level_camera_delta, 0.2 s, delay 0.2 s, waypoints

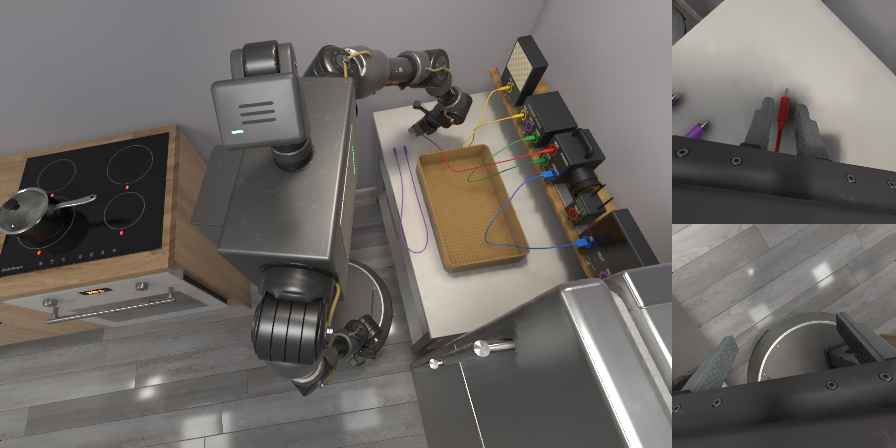R -68 1348 84, -31 88 -36, -95 -24 22, 110. L 218 1162 957, -36 83 43, 76 0 64, 24. Base. Camera 1968, -8 90 42, 100 9 0

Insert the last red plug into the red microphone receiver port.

R499499500 L500512500500501500500 B500500500
